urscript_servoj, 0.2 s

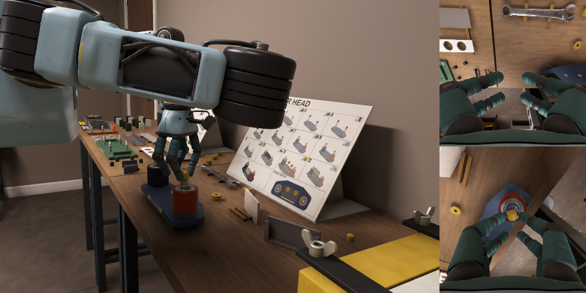R joints 77 38 -83 131 -98 96 62, 318 -77 123, 0 0 -100, -87 -50 0, 19, tips 18 -18 131, 19 17 131, -19 15 130, -19 -14 130. L joints 106 66 -96 116 -80 94 -39, 423 261 205, 0 -1 -100, 2 -100 1, 24, tips 19 20 109, 19 -20 109, -19 -19 109, -19 20 109. Torso joints 735. Base. Camera 62 -745 334, 46 86 -21, 88 -47 3
servoj([1.3517, 0.6575, -1.4434, 2.2883, -1.7101, 1.6775, 1.0880]) # right
rq_move(212) # right
set_thumb([0.018, -0.018, 0.131]) # right
set_index([0.019, 0.017, 0.131]) # right
set_middle([-0.019, 0.015, 0.130]) # right
set_ring([-0.019, -0.014, 0.130]) # right
servoj([1.8476, 1.1514, -1.6793, 2.0195, -1.4046, 1.6458, -0.6862]) # left
rq_move(201) # left
set_thumb([0.019, 0.020, 0.109]) # left
set_index([0.019, -0.020, 0.109]) # left
set_middle([-0.019, -0.019, 0.109]) # left
set_ring([-0.019, 0.020, 0.109]) # left
set_torso([0.735])
set_base([0.000, 0.000, 0.0000])

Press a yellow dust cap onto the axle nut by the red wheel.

servoj([1.3562, 0.6597, -1.4374, 2.2889, -1.7018, 1.6813, 1.0864]) # right
set_middle([-0.019, 0.018, 0.131]) # right
set_ring([-0.019, -0.017, 0.131]) # right
rq_move(200) # left
set_ring([-0.019, 0.019, 0.109]) # left
